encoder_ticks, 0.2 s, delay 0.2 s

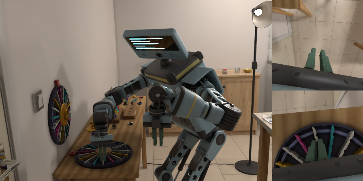R joints 103 -4 -85 57 -104 66 -10, 587 121 25, 12 32 -94, 94 -35 0, 6. L joints 89 71 -39 103 85 -113 76, 457 463 214, 0 0 -100, -77 64 0, 13. Torso joints 372. Base. Camera 979 1383 678, -42 -88 -23, -90 44 -5
3217,2001,1085,2693,860,2804,1937,6,3064,2861,1606,3217,3020,758,2915,13,372,0,0,2048

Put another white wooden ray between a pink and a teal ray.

3215,2000,1084,2692,859,2804,1936,21,3064,2861,1606,3217,3020,758,2915,13,372,0,0,2048
